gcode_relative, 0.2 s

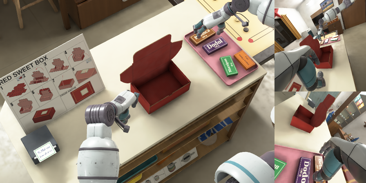R 802 -323 96, 13 -7 -99, 43 90 -1, 79, tips 21 8 154, 30 107 155, 6 107 155. L 606 260 190, 1 -20 -98, -50 85 -18, 16, tips 24 -33 133, 26 -84 136, 9 -54 93. Base. Camera -32 662 1627, 42 -29 -86, -55 -84 1

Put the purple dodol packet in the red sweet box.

T1 G91 G1 X-4.7 Y-2.9 Z-2.6 A0.4 B0.8 C-8.2 S77.8
T1 M100 (thumb) 0.1 1.1 0.0
